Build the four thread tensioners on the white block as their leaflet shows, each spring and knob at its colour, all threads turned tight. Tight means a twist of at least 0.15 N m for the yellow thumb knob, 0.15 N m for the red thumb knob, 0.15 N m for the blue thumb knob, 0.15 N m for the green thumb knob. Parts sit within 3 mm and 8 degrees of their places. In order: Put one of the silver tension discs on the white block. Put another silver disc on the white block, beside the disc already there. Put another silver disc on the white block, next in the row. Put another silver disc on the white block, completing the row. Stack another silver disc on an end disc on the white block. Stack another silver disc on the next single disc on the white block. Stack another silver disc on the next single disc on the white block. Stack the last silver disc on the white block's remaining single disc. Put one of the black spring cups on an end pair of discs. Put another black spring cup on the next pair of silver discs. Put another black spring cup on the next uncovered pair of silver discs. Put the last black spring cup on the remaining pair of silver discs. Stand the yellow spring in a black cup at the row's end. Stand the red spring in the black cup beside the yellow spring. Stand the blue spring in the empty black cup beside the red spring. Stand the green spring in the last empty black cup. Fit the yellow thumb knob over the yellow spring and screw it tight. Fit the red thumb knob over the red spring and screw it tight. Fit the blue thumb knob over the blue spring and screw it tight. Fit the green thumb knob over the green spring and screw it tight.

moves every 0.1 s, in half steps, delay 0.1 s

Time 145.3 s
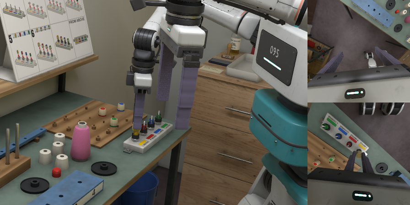C521 R504658605500600500499500400024e531568671 L519593476500600500476500597128e591541459

R500500500500610500500e499492494
R500500500500610500500
R500500500500608500500
R500500500500608500500e501490496
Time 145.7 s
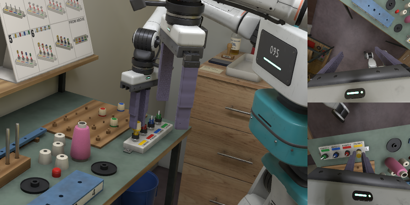C521 R504658605500600500420500440024e531566671 L519593476500600500476500597128e591541459

R500500500500610500500
R500500500500586500500
R500500500500540500500
R500500500500510500500
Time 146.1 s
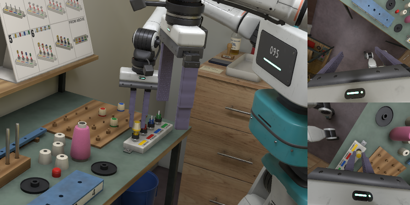C521 R504658605500600500400500501024e531565670 L519593476500600500476500597128e591541459

hold
hold
R500500500500500500511
hold
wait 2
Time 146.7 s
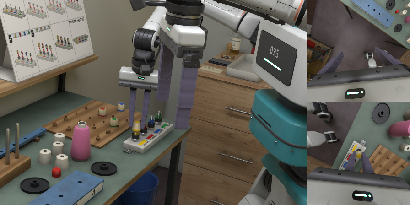C521 R504658605500600500400500506024e531565670 L519593476500600500476500597128e591541459

hold
hold
R500500500500474500500
R500500500500432500500
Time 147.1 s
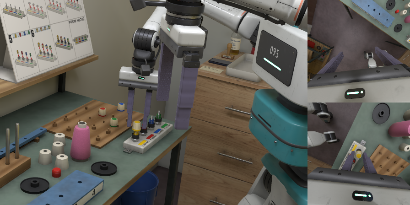C521 R504658605500600500400500498035e531565670 L519593476500600500476500597128e591541459

R500502500500402500500e498504499
R500502500500392500500
R500498500500390500500
R500500500500392500500
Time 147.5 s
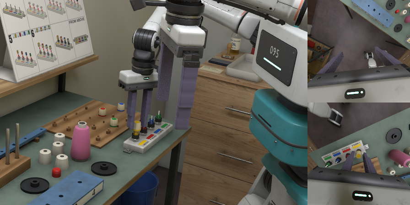C521 R504658605500600500430500429035e531567671 L519593476500600500476500597128e591541459

R500500500500392500500e500504503
R500500500500390500500
R498500499500390500500
R500500500500392500500e500504503
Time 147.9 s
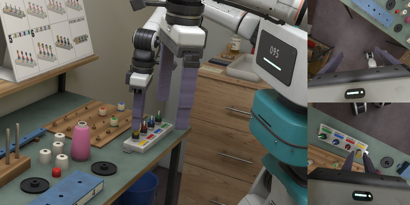C521 R504658605500600500495500400035e531568671 L519593476500600500476500597128e591541459

R500500500500392500500
R500500500500390500500
R500500500500390500500e500504503
R500500500500392500500
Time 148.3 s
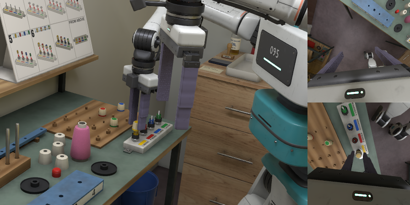C521 R504658605500600500570500428035e531569671 L519593476500600500476500597128e591541459

R500500500500392500500
R500500500500392500500
R500500500500392500500e500502500
R500502500501390498500
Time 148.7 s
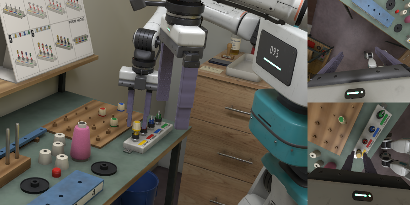C521 R504658605499600500600501502035e531571672 L519593476500600500476500597128e591541459

R500500500500390500500
R500500500498392499500e502500504
R500500500500392500500
R500500500500390500500
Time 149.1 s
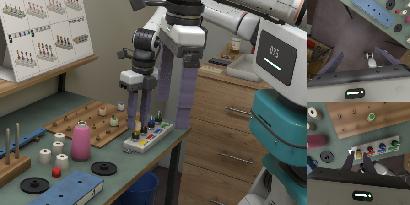C521 R504658605500600499567500574035e531571672 L519593476500600500476500597128e591541459

R500500500500390500500
R500500500500392500500
R500500500502392501500e498500496
R500500500502392501500
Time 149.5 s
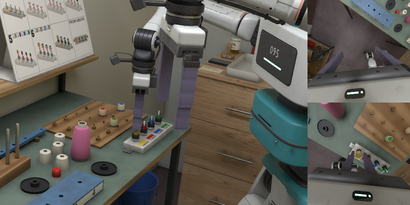C521 R504658605500600500491500600035e531573673 L519593476500600500476500597128e591541459

R500500500500390500500
R500500500501390498500e498504499
R499500502500416500500
R500500500500460500500
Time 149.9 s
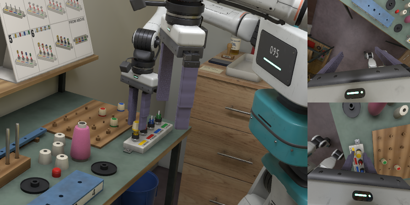C521 R504658605500600500422500562035e531573673 L519593476500600500476500597128e591541459

hold
hold
R500500500500500500465
hold
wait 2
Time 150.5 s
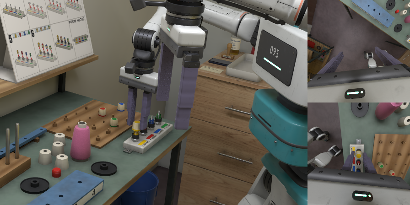C521 R504658605500600500416500554033e531573673 L519593476500600500476500597128e591541459

hold
hold
R500500500500526500500
R500500500500568500500e500494497
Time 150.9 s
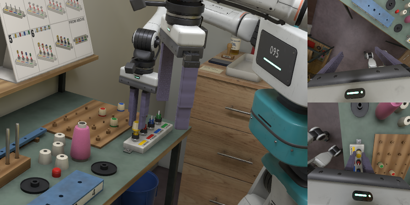C521 R504658605500600500417500556024e531573673 L519593476500600500476500597128e591541459

R500500500500598500500
R500500500500608500500
R500500500500610500500e500494497
R500500500500608500500
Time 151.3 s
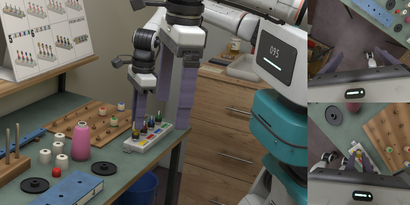C521 R504658605500600500476500597024e531573673 L519593476500600500476500597128e591541459

R500500500500608500500
R500500500500610500500
R500500500500610500500e500494497
R500500500500608500500
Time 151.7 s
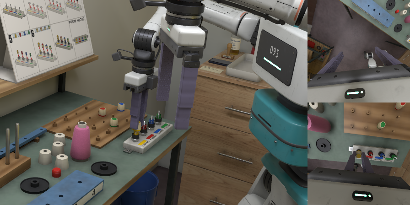C521 R504658605500600500563500578024e531572672 L519593476500600500476500597128e591541459

R500500500500608500500
R500500500500610500500e499490494
R500500500500610500500
R500500500500608500500
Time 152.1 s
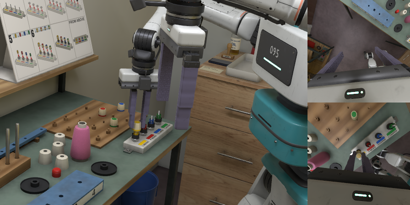C521 R504658605500600500599500517024e531570672 L519593476500600500476500597128e591541459

R500500500500608500500
R500500500500610500500e500494497
R500500500500610500500
R500500500500610500500
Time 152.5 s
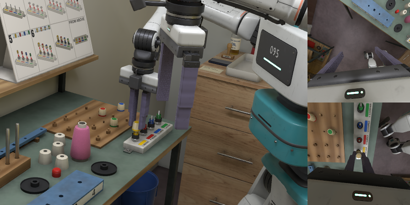C521 R504658605500600500580500440024e531570672 L519593476500600500476500597128e591541459

R500500500500608500500e500494497
R500500500500608500500
R500500500500610500500
R500500500500610500500e501490498
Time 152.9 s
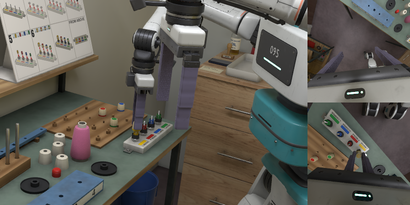C521 R504658605500600500500500400024e531569671 L519593476500600500476500597128e591541459

R500500500500608500500
R500502500500608500500
R500502500500610500500
R500502500500610500500e501490498
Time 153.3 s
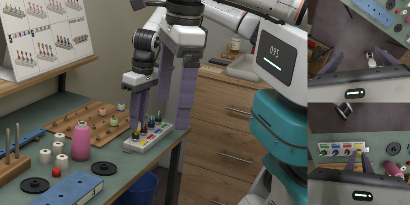C521 R504658605500600500434500425024e531567671 L519593476500600500476500597128e591541459

R500502500500610500500
R500502500500608500500
R500502500500584500500
R500502500500542500500
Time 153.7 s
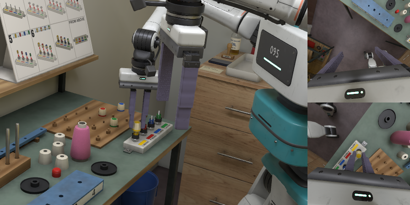C521 R504658605500600500400500501024e531566670 L519593476500600500476500597128e591541459

hold
hold
R500502500500498500511
hold
hold
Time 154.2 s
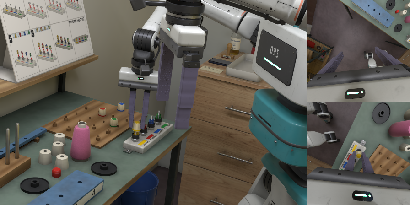C521 R504658605500600500400500506024e531566670 L519593476500600500476500597128e591541459

hold
R500500500500492500500
R500498500499454502500e502496501
R499498502499414502500
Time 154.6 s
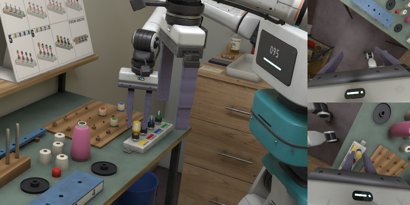C521 R504659605500600500400500503035e531566670 L519593476500600500476500597128e591541459

R500500500500396500500
R500502500500392500500
R498500499500390500500e500504503
R500500500500390500500
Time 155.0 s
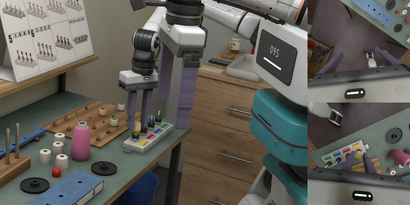C521 R504659605500600500430500429035e531567671 L519593476500600500476500597128e591541459

R500498500500392500500
R500500500500392500500
R500500500500390500500e500500500
R500500500500390500500
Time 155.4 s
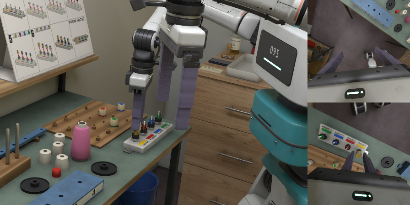C521 R504659605500600500504500400035e531568671 L519593476500600500476500597128e591541459

R500500500500392500500
R500502500500392500500
R500500500500390500500e500504503
R500500500500390500500
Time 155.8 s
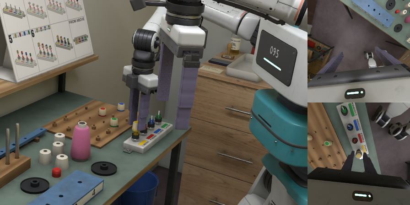C521 R504659605500600500569500428035e531570671 L519593476500600500476500597128e591541459

R500500500500392500500
R500500500498392499500e502500504
R500500500498392499500
R500500500500392500500
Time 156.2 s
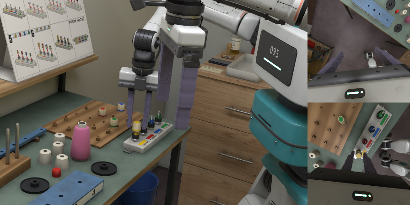C521 R504659605500600500600500502035e531570672 L519593476500600500476500597128e591541459

R500500500500390500500
R500500500500390500500
R500500500500392500500e500500500
R500500500500392500500
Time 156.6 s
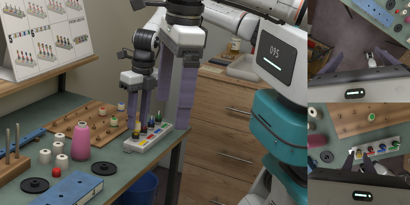C521 R504658605500600500567500575035e531572673 L519593476500600500476500597128e591541459

R500500500500390500500
R500500500500390500500e498502496
R500500500500392500500
R500500500500392500500
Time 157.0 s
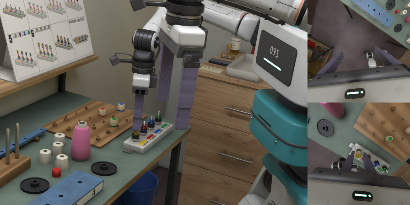C521 R504659605500600500490500600035e531572673 L519593476500600500476500597128e591541459

R500502500500392500500
R498500499500398500500e498498496
R500500500502436501500
hold
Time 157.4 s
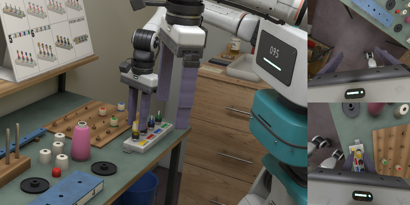C521 R504659605501600500422501563035e531573672 L519593476500600500476500597128e591541459

R500500500500496500500
R499500502500500500465
hold
hold
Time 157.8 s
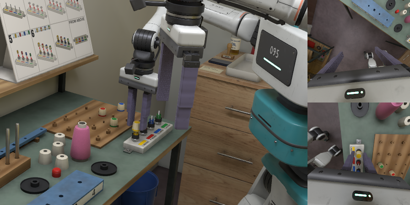C521 R504659605500600500416500554035e531573672 L519593476500600500476500597128e591541459

hold
hold
hold
R498500499500508500500
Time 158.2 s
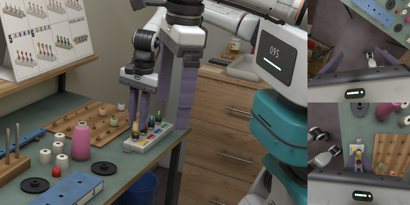C521 R504659605500600500416500555024e531573672 L519593476500600500476500597128e591541459

R498500499500546500500
R498500499499586502500
R500500500499604502500
R500500500500608500500e500494497
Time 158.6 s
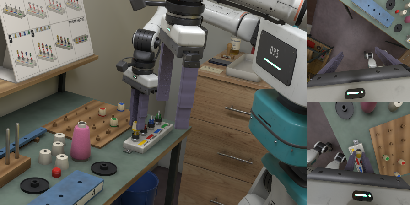C521 R504659605500600500447500585024e531573672 L519593476500600500476500597128e591541459

R500500500500610500500
R498500499500610500500
R498500499500608500500e500492497
R500500500500608500500
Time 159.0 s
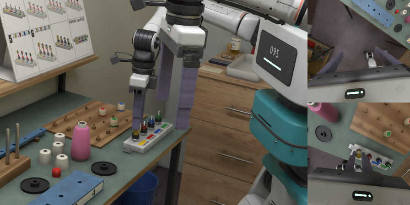C521 R504659605500600500526500596024e531572672 L519593476500600500476500597128e591541459

R500500500500610500500
R500500500500610500500
R500500500500610500500e500494497
R500500500500610500500
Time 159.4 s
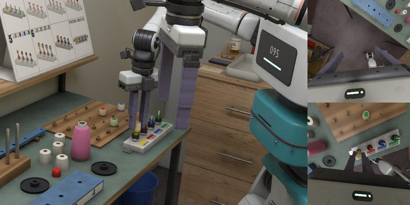C521 R504659605500600500593500537024e531571672 L519593476500600500476500597128e591541459

R500500500500608500500
R500500500500608500500e499492494
R500500500500610500500
R500500500500610500500
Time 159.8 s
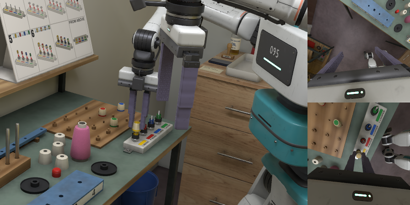C521 R504659605500600500590500457024e531570672 L519593476500600500476500597128e591541459

R500500500500608500500
R500500500500608500500e500492497
R500500500500610500500
R500500500500610500500
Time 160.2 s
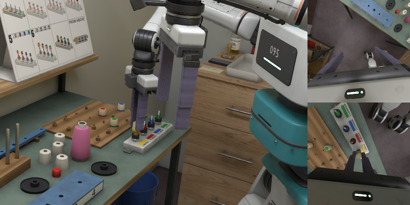C521 R504659605500600500540500408024e531569671 L519593476500600500476500597128e591541459

R500500500500608500500
R500500500500608500500e501490496
R500500500500610500500
R500500500500610500500
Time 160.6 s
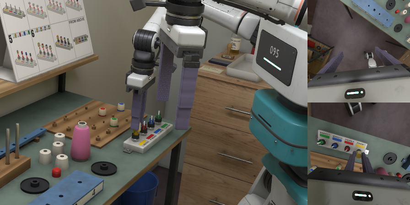C521 R504659605500600500460500408024e531568671 L519593476500600500476500597128e591541459

R500500500500608500500
R500500500500608500500e499490494
R500500500500610500500
R500500500500602500500
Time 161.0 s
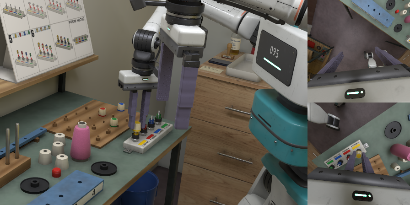C521 R504659605500600500406500467024e531567670 L519593476500600500476500597128e591541459

R500500500500564500500
hold
hold
hold
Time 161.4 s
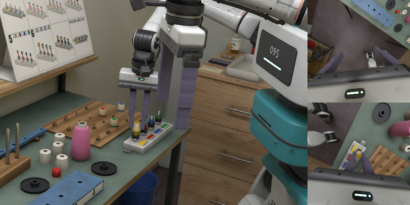C521 R504659605500600500400500505024e531566670 L519593476500600500476500597128e591541459

R500500500500500500511
hold
hold
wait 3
R500500500500476500500
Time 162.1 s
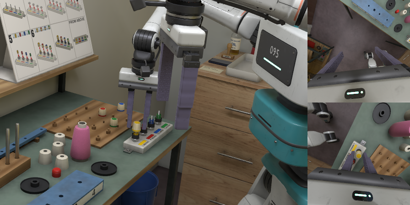C521 R504659605500600500400500505035e531566670 L519593476500600500476500597128e591541459

R500500500500432500500e500500500
R500500500500402500500
R498500499500394500500
R500500500500392500500
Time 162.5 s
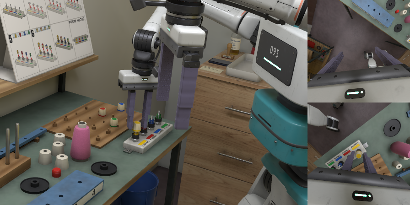C521 R504659605500600500416500445035e531567670 L519593476500600500476500597128e591541459

R500500500500392500500e500504503
R500500500500392500500
R500500500500392500500
R500500500500392500500e500504503
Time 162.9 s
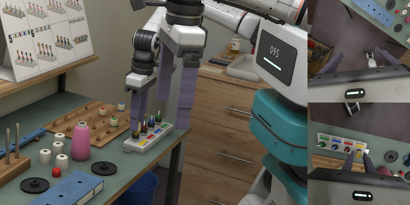C521 R504659605500600500473500404035e531568671 L519593476500600500476500597128e591541459

R500500500500392500500
R500500500500392500500
R500502500500392500500
R500500500500392500500e500502500
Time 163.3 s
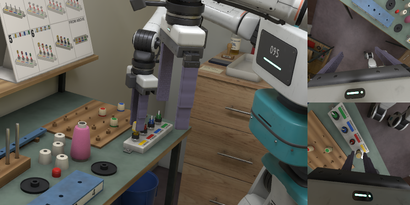C521 R504659605500600500552500414035e531569671 L519593476500600500476500597128e591541459

R500500500500394500500
R500500500500394500500
R500500500500392500500e500502500
R500500500501392498500
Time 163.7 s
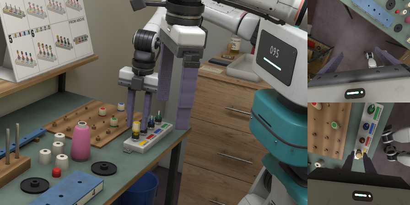C521 R504659605499600500599501488035e531570672 L519593476500600500476500597128e591541459

R500500500501392498500
R500500500500416500500
R500500500500460500500
hold
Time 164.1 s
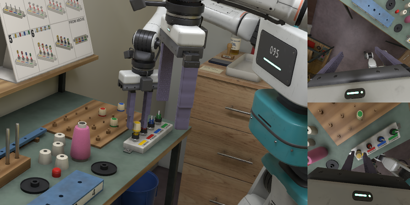C521 R504659605500600500590500544035e531571672 L519593476500600500476500597128e591541459

hold
R500500500500500500465
hold
hold
hold
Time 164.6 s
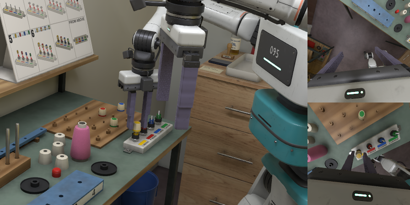C521 R504659605500600500589500546035e531572672 L519593476500600500476500597128e591541459

hold
hold
R500500500498524499500
R500500500500568500500e500494497
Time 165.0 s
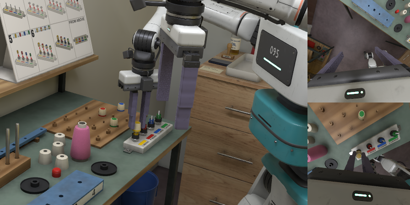C521 R504659605500600500592500539024e531572672 L519593476500600500476500597128e591541459

R500500500500598500500
R500500500500606500500
R500500500500606500500e502492501
R500500500500606500500
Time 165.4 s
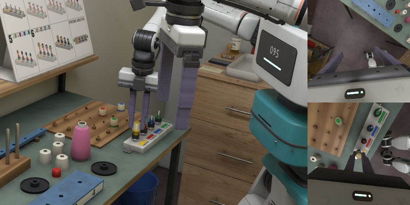C521 R504659605500600500597500474024e531571672 L519593476500600500476500597128e591541459

R500500500500606500500
R500500500500608500500e502494501
R500500500500608500500
R500500500500606500500
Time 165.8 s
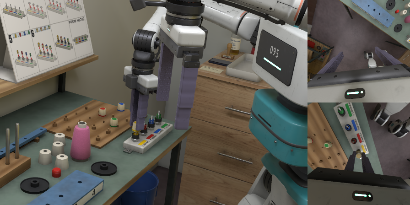C521 R504659605500600500539500408024e531569671 L519593476500600500476500597128e591541459

R500500500500606500500e499492494
R500500500500608500500
R500500500500608500500
R500500500500608500500
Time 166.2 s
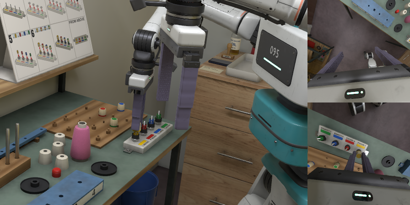C521 R504659605500600500470500405024e531568671 L519593476500600500476500597128e591541459

R500500500500608500500e499490494
R500500500500608500500
R500500500500610500500
R500500500500610500500
